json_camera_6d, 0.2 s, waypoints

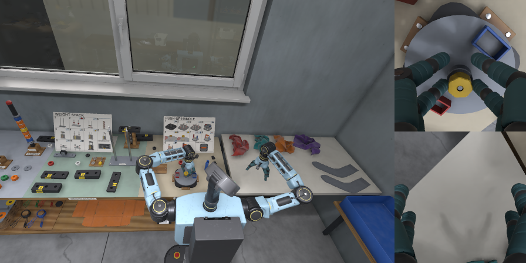R 400 270 1359, -10 77 63, -80 -44 40, 112, tips 19 -66 131, 19 66 131, -19 66 131, -19 -66 131. L -66 291 1481, -4 73 68, 66 53 -54, 23, tips 19 19 131, 19 -19 131, -19 -22 132, -19 22 131. Base. Camera 1236, 10 -77 -64
{"right": {"position": [0.400, 0.270, 1.359], "rotation": [-0.587, 0.467, -0.661, -0.803, -0.437, 0.405], "gripper": 0.112, "thumb": [0.019, -0.066, 0.131], "index": [0.019, 0.066, 0.131], "middle": [-0.019, 0.066, 0.131], "ring": [-0.019, -0.066, 0.131]}, "left": {"position": [-0.066, 0.291, 1.481], "rotation": [0.754, -0.421, 0.504, 0.655, 0.533, -0.536], "gripper": 0.023, "thumb": [0.019, 0.019, 0.131], "index": [0.019, -0.019, 0.131], "middle": [-0.019, -0.022, 0.132], "ring": [-0.019, 0.022, 0.131]}, "base": [0.000, 0.000, 0.000]}

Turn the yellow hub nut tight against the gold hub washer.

{"right": {"position": [0.400, 0.270, 1.359], "rotation": [-0.587, 0.467, -0.661, -0.803, -0.437, 0.405], "gripper": 0.112, "thumb": [0.019, -0.066, 0.131], "index": [0.019, 0.066, 0.131], "middle": [-0.019, 0.066, 0.131], "ring": [-0.019, -0.066, 0.131]}, "left": {"position": [-0.061, 0.299, 1.472], "rotation": [0.999, -0.015, 0.044, 0.043, 0.638, -0.768], "gripper": 0.023, "thumb": [0.019, 0.019, 0.131], "index": [0.019, -0.020, 0.131], "middle": [-0.019, -0.015, 0.130], "ring": [-0.019, 0.015, 0.129]}, "base": [0.000, 0.000, 0.000]}
